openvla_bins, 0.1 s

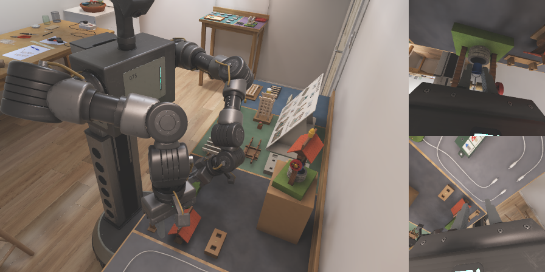R -82 217 659, -6 80 60, -80 32 -51, 37. L -53 156 1017, -66 41 63, -39 53 -75, 22. Base. Camera 823, 6 -80 -60

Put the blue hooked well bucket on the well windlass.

128 128 128 128 128 128 85 125 127 129 128 128 128 41 128 128 128
